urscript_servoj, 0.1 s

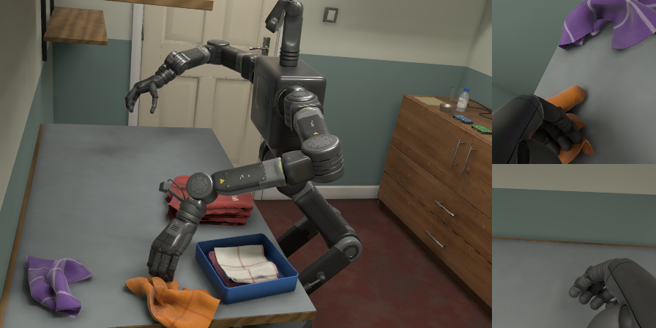R joints 88 73 -87 126 60 -46 86, 465 -197 168, 10 57 -82, 98 -17 1, 60, tips 15 9 125, 21 84 126, 4 85 125, -12 85 122, -28 87 109. L joints 81 84 -100 97 45 -54 79, 443 568 16, 2 2 -100, -71 -71 -3, 30, tips 15 -24 124, 21 -69 125, 4 -69 125, -13 -70 122, -28 -72 109. Torso joints 275. Base. Camera 586 1617 784, -26 -88 -40, -96 23 13
servoj([1.5402, 1.2700, -1.5258, 2.1921, 1.0551, -0.8031, 1.5030]) # right
rq_move(95) # right
set_thumb([0.015, 0.009, 0.125]) # right
set_index([0.021, 0.084, 0.126]) # right
set_middle([0.004, 0.085, 0.125]) # right
set_ring([-0.012, 0.085, 0.122]) # right
set_little([-0.028, 0.087, 0.109]) # right
servoj([1.4158, 1.4699, -1.7388, 1.6914, 0.7796, -0.9433, 1.3838]) # left
rq_move(176) # left
set_thumb([0.015, -0.024, 0.124]) # left
set_index([0.021, -0.069, 0.125]) # left
set_middle([0.004, -0.069, 0.125]) # left
set_ring([-0.013, -0.070, 0.122]) # left
set_little([-0.028, -0.072, 0.109]) # left
set_torso([0.275])
set_base([0.000, 0.000, 0.0000])

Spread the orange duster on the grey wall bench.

rq_move(96) # right
set_middle([0.004, 0.085, 0.126]) # right
set_ring([-0.013, 0.085, 0.122]) # right
set_little([-0.027, 0.087, 0.109]) # right
servoj([1.4126, 1.4681, -1.7418, 1.6876, 0.7817, -0.9394, 1.3837]) # left
rq_move(180) # left
set_thumb([0.015, -0.026, 0.124]) # left
set_middle([0.004, -0.068, 0.125]) # left
set_ring([-0.013, -0.067, 0.122]) # left
set_little([-0.028, -0.068, 0.109]) # left
set_base([0.000, 0.000, 0.0003])
